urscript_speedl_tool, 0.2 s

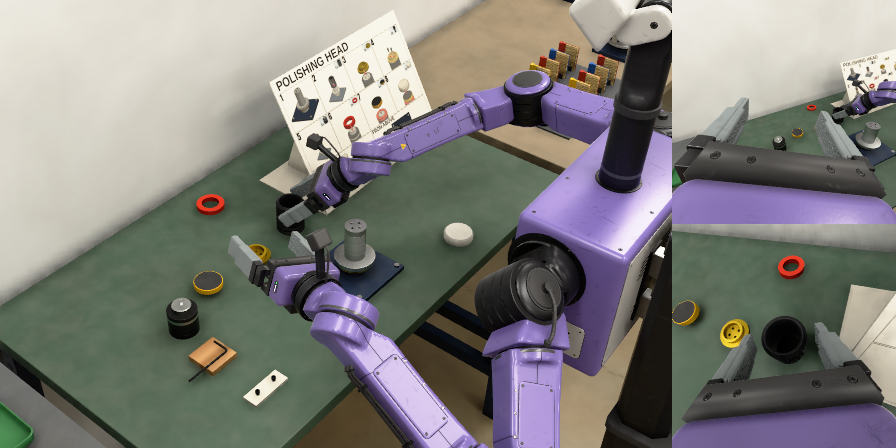R -75 1153 1474, -73 66 16, 21 0 98, 82. L -92 885 1035, -54 7 84, 81 32 49, 94. Base. Camera 1215, 1 63 78, 100 -1 0

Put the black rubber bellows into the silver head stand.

speedl(in_tool([-0.014, 0.002, 0.062, 0.00, 0.00, 0.00]), a=5) # right
rq_move(32) # right
speedl(in_tool([0.000, 0.000, 0.000, 0.00, 0.00, 0.00]), a=5) # left
rq_move(0) # left
set_base([0.000, 0.000, 0.00])
